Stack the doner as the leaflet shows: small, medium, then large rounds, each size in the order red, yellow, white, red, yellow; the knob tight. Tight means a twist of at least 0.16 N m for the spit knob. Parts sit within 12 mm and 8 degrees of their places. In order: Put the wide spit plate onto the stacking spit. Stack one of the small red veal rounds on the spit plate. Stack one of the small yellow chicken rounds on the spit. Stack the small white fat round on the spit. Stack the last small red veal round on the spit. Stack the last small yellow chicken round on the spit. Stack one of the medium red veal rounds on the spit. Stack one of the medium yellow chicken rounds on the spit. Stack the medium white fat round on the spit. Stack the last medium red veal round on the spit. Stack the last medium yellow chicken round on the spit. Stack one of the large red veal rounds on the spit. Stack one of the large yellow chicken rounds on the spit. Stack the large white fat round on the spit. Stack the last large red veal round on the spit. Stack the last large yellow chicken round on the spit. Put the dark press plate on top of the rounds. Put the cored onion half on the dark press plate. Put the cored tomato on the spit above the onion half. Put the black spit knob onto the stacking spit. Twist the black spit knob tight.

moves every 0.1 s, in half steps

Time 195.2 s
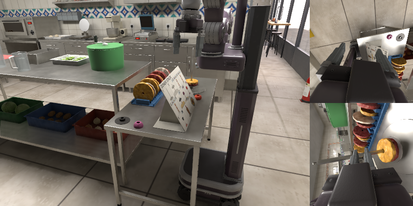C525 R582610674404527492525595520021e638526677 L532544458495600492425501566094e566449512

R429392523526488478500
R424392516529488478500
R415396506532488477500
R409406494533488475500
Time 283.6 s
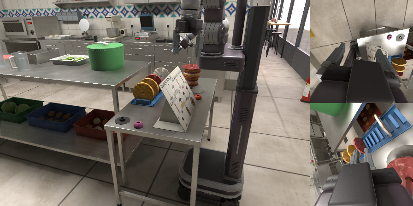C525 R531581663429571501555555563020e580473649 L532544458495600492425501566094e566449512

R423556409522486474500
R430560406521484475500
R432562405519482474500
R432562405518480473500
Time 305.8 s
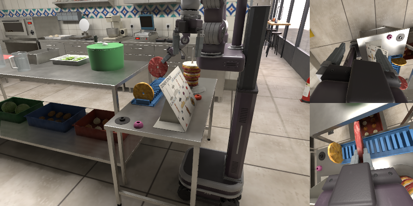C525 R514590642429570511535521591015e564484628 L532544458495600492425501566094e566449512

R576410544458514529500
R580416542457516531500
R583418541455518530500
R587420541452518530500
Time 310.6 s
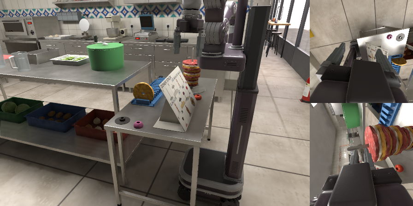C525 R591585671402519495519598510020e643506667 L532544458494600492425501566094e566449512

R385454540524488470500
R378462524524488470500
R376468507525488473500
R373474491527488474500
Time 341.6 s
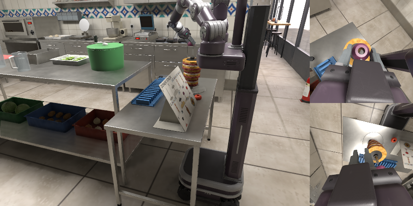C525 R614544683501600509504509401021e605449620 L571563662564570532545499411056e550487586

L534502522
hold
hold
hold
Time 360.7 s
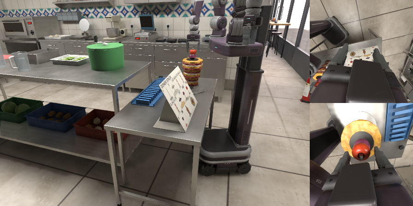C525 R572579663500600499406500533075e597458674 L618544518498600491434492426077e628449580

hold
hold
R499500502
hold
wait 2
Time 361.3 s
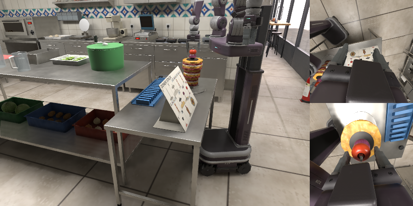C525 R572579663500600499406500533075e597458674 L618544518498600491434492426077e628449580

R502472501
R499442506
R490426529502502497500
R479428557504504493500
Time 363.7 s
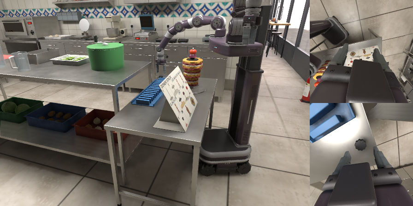C525 R510642742501600499417501556071e554536720 L618544518498600491434492426077e628449580

hold
hold
hold
hold
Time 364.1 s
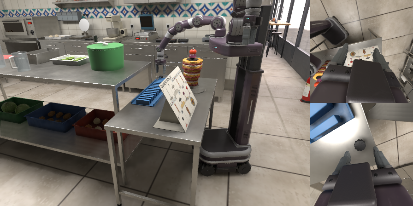C525 R510642742500600500417500556071e554536720 L618544518499600491434492426077e628449580

R500518493500500500497
R499536486500500500496
R500546488
R501546494502502501497
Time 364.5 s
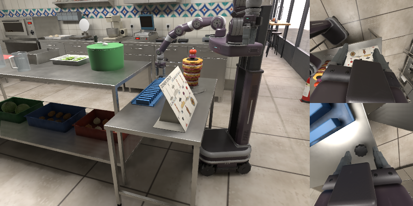C525 R509650740500600500417501556064e554543719 L618544518498600491434492426077e628449580

R504538498
R502524501499500502497
R502510501
R501502498502500501497
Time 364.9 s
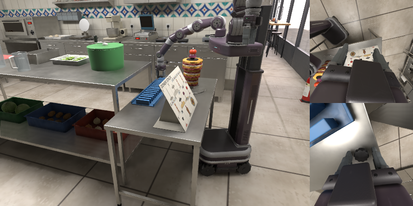C525 R510655740500600499418500557058e555551718 L618544518498600491434492426077e628449580

hold
R500498500500500500497
R502498501
hold
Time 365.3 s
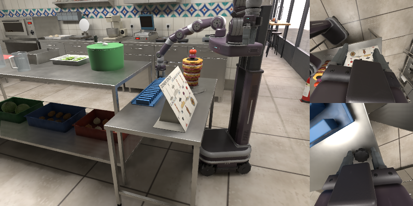C525 R509655739500600500418500557055e555551718 L618544518499600491434492426077e628449580

R502498501500500500460
R503498499500500500460
R501498498500500500490
R500498500500500500490
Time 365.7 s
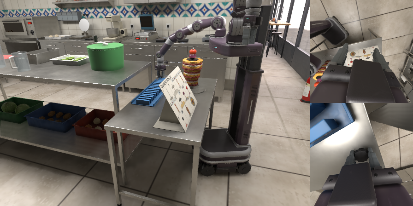C525 R509655739501600500418501557040e555551718 L618544518498600491434492426077e628449580

R502492501500498500490
R502468497500496500500
R506438490498490499500
R517412466498468496500
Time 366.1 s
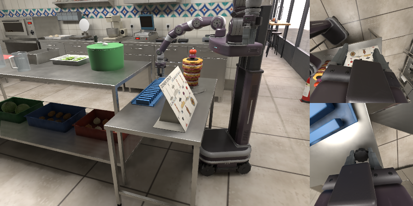C525 R510647738500600500414500551040e553542718 L617544518499600491434492426077e628449580

R532396445496448491500
R542390432497438489500
R549396427496436491500
R553398424495436493500
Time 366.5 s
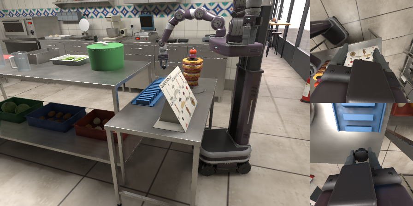C525 R519624723505600500400505507040e552513711 L618544518499600491434492426077e628449580

R557400425495436493500
R559404426495436493500
R559404426494438494500
R561406427495440497500
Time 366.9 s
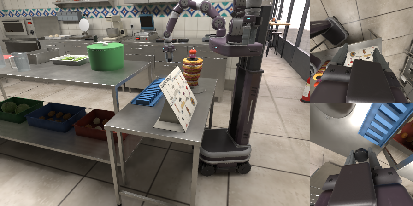C525 R531603707508600501408508461040e559489700 L618544518499600491434492426077e628449580

R565408427495438497500
R567408428495438497500
R567410428497438498500
R569412429496438500500
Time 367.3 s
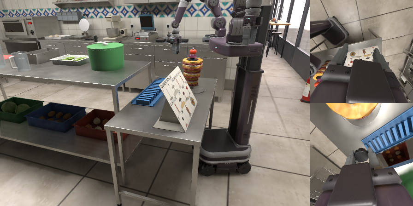C525 R545584691506600504435507424040e575470688 L618544518499600491434492426077e628449580

R571416430496440500500
R573418429496438500500
R574420427493438500500
R579424428493436500500
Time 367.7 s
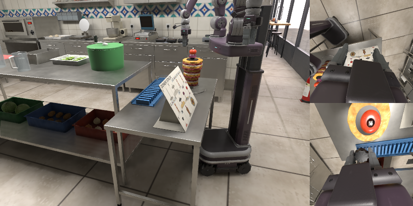C525 R558568677502600504470504405040e598456681 L618544518499600491434492426077e628449580

R579432432493438500500
R564448445493450500500
R549464459494464499500
R526482478497480498500
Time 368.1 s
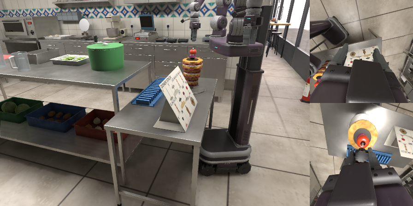C525 R573556664499600501509501400040e617451682 L618544518498600491434492426077e628449580

R508494493498492499500
hold
R497498501
R499502502
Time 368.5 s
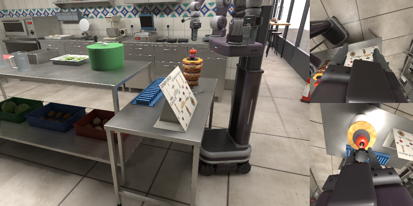C525 R573556663500600500511500401040e619450683 L618544518498600491434492426077e628449580

R497524501
R496544500
R494546499
R496538500
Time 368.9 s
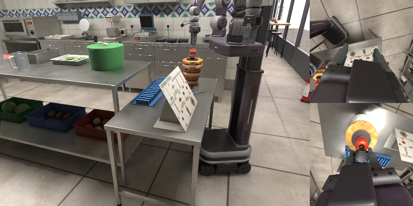C525 R572565663500600500511500401040e611452680 L618544518498600491434492426077e628449580

R497520501
R501506503
hold
hold
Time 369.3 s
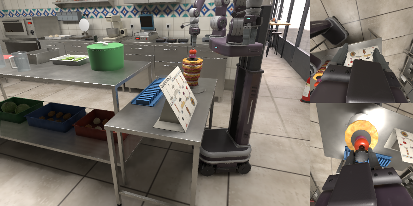C525 R572566663500600500511500401040e609453679 L618544518498600491434492426077e628449580

R500502500
R500504500
R499508502
R501512503
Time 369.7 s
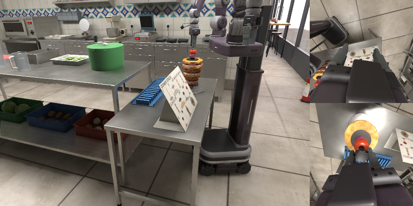C525 R572568663500600500511500401040e608453678 L618544518498600491434492426077e628449580

R502514501
R502512501
R499508502
R500502500498508499500
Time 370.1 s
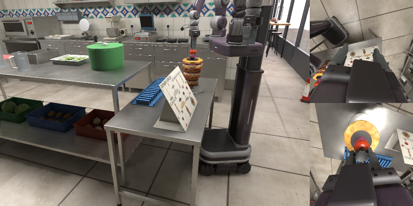C525 R572570663500600501510501401040e606454677 L618544518498600491434492426077e628449580

R500500500497548501500
R500500500499592502500
R500500500500614500500
R500500500500616500500
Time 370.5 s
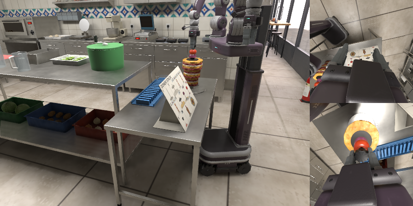C525 R572570663500600500454500411040e606454677 L618544518498600491434492426077e628449580

R500500500500616500500
R500500500500616500500e495498497
R500500500502616501500
R500500500502616501500
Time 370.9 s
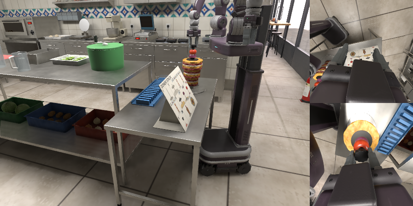C525 R572570663500600500401500490040e605454677 L618544518498600491434492426077e628448580

R500500500500616500500
R500500500500614500500
R500500500500616500500
R498500499500618500500
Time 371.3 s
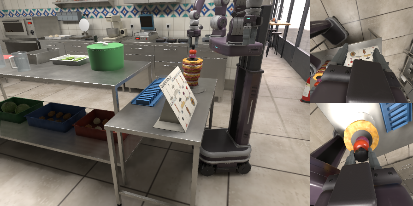C525 R572570663500600500421500561040e605454677 L618544518498600491434492426077e628448580

R498500499502616501500
R498500499502616501500
R498500499502616501500
R497500501503614499500
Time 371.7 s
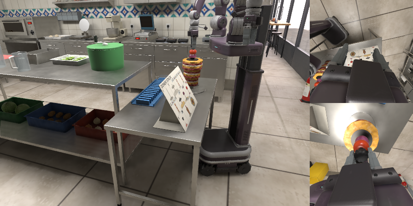C525 R572570663500600499507501600040e605454677 L618544518498600491434492426077e628448580

R499500502503618499500
R499500502503616499500
R499500502503616499500
R499500502503616499500
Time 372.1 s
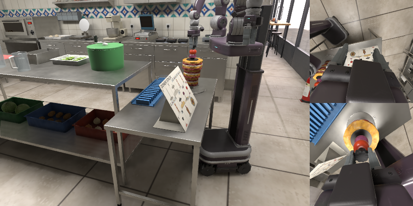C525 R572570663500600499575501566040e605454677 L618544518498600491434492426077e628448580

R499500502503616499500
R499500502504616498500
R499500502502616497500
R499500502501616498500
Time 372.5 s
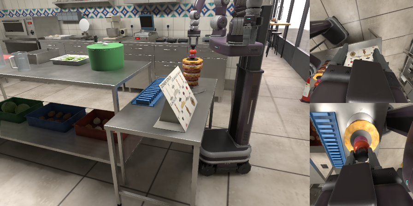C525 R572571663499600500597501474040e606454677 L618544518498600491434492426077e628448580

R499500502501616498500
R500500500501610498500
R500500500499568497500
R500500500498524499500
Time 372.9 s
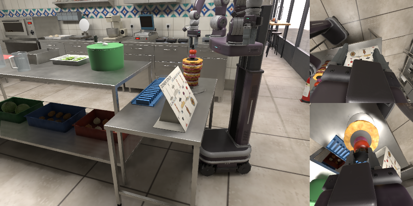C525 R572571663499600500563500422040e605454677 L618544518498600491434492426077e628448580

hold
hold
R500500500498500499514
hold
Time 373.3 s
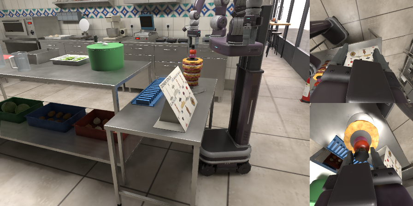C525 R572571663500600500562500422054e605454677 L618544518498600491434492426077e628448580

R499500502
hold
R501500503500492500500
R502500501500450500500
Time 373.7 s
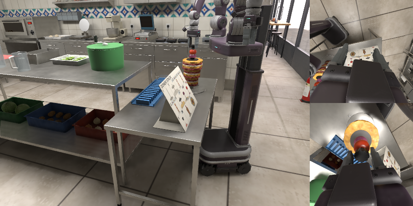C525 R572571663500600500568500426054e605454677 L618544518498600491434492426077e628448580

R502498501500406500500
R501498503498386499500
R501500503498380499500
R499500502498380499500
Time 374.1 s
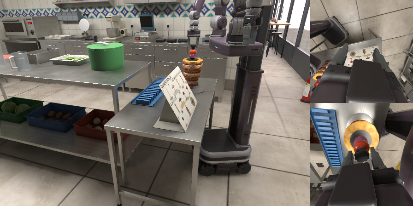C525 R572571663500600500600500491054e605454677 L618544518498600491434492426077e628448580

R500500500498382499500
R502500501500384500500
R501498503500380500500
R501498503498380499500
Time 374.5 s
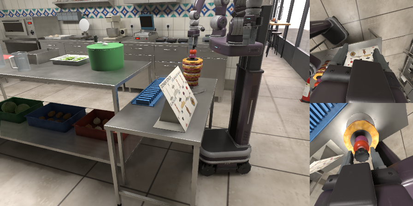C525 R572571663500600500560500580054e605454677 L618544518498600491434492426077e628448580

R499500502498382499500
R499500502498382499500
R499498502498382499500
R502498501498382499500
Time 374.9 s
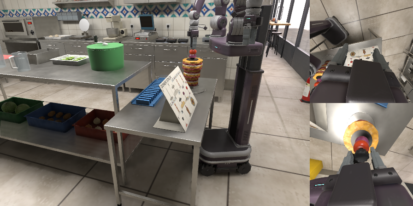C525 R572571663500600500475500597054e605454677 L618544518498600491434492426077e628448580

R502500501500384500500
R501500503499382502500
R499500502498380499500
R499500502498380499500
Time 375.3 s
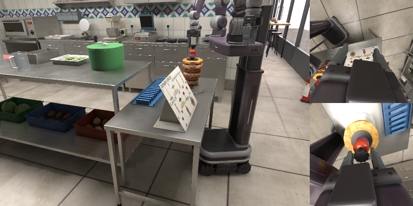C525 R572571663500600500409500541054e605454677 L618544518498600491434492426077e628448580

R499500502498382499500
R501498503499382502500
R501498503499382502500
R500500500500382500500
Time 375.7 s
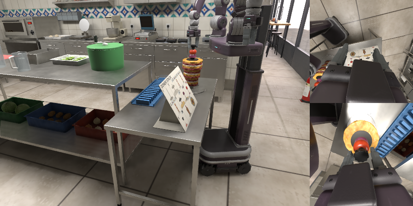C525 R572571663500600500411500454054e606454677 L618544518498600491434492426077e628448580

R500500500500392500484
R499498502498432499500
R497498501498476499500
R497498501499496502500
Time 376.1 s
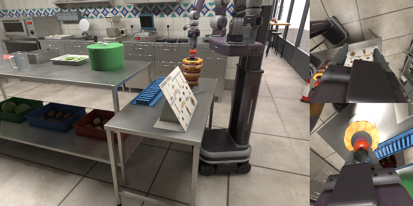C525 R572571663501600500438500422041e605454677 L618544518498600491434492426077e628448580

R497498501499508502496
R497498501500550500500
R499498502502596501500
R499498502502616501500
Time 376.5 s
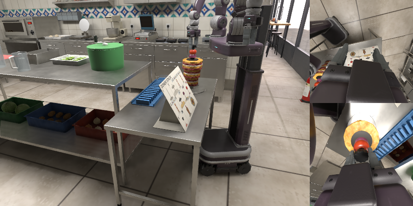C525 R572571663500600500409500459041e605454677 L618544518498600491434492426077e628448580

R499498502502618501500
R499498502500620500500
R499498502500620500500
R499498502502618501500
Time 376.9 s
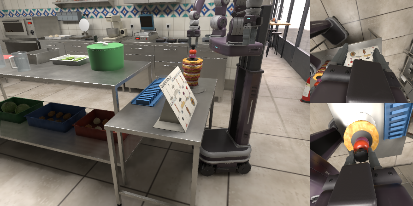C525 R572571663500600500411500547041e605454677 L618544518498600491434492426077e628448580

R499498502502616501500
R499498502502618501500
R499498502502618501500
R499498502502618501500
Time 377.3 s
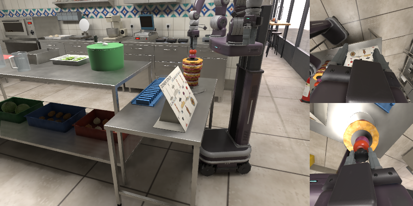C525 R572571663500600499470501596041e605454677 L618544518498600491434492426077e628448580

R499498502502618501500
R499498502502618501500
R500498500503618499500
R500498500503620499500
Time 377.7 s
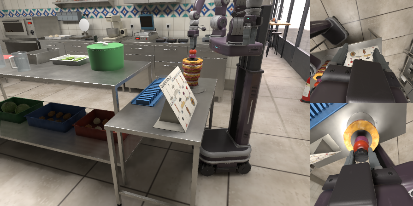C525 R572571663500600499565501576041e605454677 L618544518498600491434492426077e628448580

R500498500503618499500
R500498500503618499500
R500498500501618498500
R500498500501618498500
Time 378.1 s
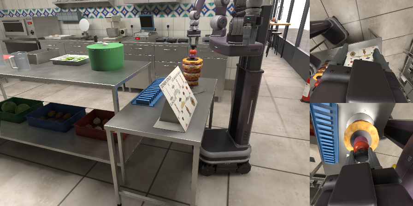C525 R572571663500600500600500508041e605454677 L618544518498600491434492426077e628448580

R500500500501618498500
R498500499500618500500
R498500499500612500500
R497498501500570500500
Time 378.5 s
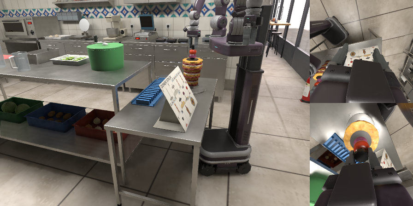C525 R572571663500600500566500425041e605454677 L618544518498600491434492426077e628448580

hold
hold
R497498501500500500500
hold
hold
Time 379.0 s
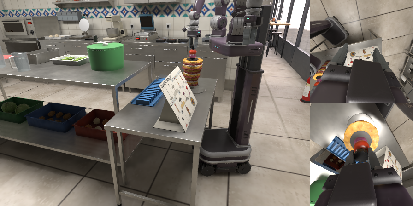C525 R572571663500600500562500421041e605454677 L618544518498600491434492426077e628448580

R497498501500498500513
hold
hold
R502500501
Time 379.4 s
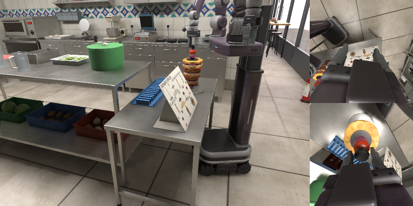C525 R572571663500600500562500422054e605454677 L618544518498600491434492426077e628448580

R502500501500492500500
R502500501500450500500
R501500503498406499500
R501500503497386501500
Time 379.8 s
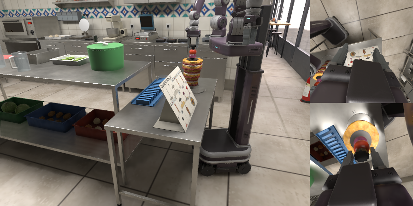C525 R572571663500600500591500459054e605454677 L618544518498600491434492426077e628448580

R499498502497382501500
R500498500498382499500
R502500501500382500500e493496496 Le500502500
R501500503500380500500
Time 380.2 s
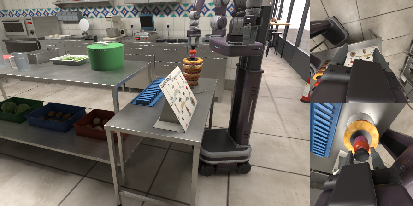C525 R572571663500600500589500546054e605454677 L618544518498600491434492426077e628448580

R499500502498382499500
R499500502498382499500
R501500503498382499500
R501498503498382499500
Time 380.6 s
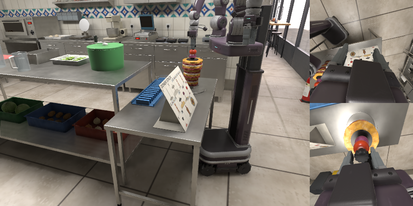C525 R572571663500600500520500598054e604454677 L618544518498600491434492426077e628448580

R501498503500380500500
R500500500500382500500
R500500500498382499500
R501500503498382499500
